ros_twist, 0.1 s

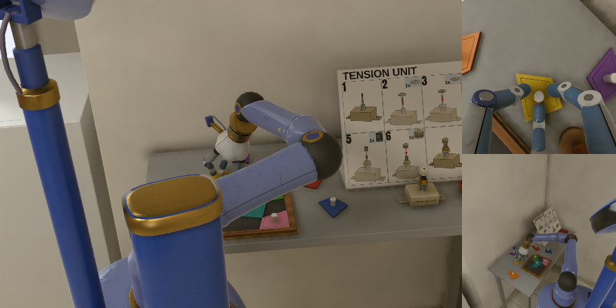R 500 -237 26, 38 24 -89, 8 -97 -23, 25, tips 0 -21 146, 18 10 146, -17 10 146. Camera -951 113 994, 82 -22 -52, -29 -95 -7

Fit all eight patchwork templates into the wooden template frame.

twist: {linear: {x: 0.000, y: 0.000, z: 0.000}, angular: {x: 0.00, y: 0.00, z: 0.00}}
gripper: {position: 0.015}
thumb: {thumb_x: 0.000, thumb_y: 0.012, thumb_z: -0.006}
index: {index_x: -0.016, index_y: -0.008, index_z: -0.006}
middle: {middle_x: 0.015, middle_y: -0.005, middle_z: -0.004}
